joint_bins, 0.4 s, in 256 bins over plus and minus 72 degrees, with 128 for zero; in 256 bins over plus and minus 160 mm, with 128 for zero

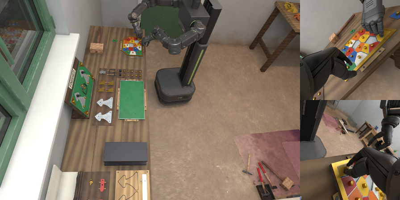R joints 72 39 -84 85 118 -72 -81, 476 -101 33, -4 8 -100, -45 89 8, 3, tips 13 28 105, 14 50 107, 5 38 54, -9 36 48, -18 34 44. L joints 92 39 -107 126 45 -67 82, 461 62 76, -1 0 -100, -95 30 1, 10, tips 12 -23 105, 12 -55 106, 6 -36 62, -9 -34 56, -18 -33 50. Torso joints 665. Base. Camera 849 1436 1251, -21 -54 -81, -97 21 11

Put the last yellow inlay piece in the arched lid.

131 128 128 130 126 128 133 41 128 124 128 127 133 127 128 129 130 128 128 130 128 128 130 128 128 128 128 128 128 128 31 128 128 128 128 128 128 128 128 128 128 128 128 128 128 128 128 128 128 128
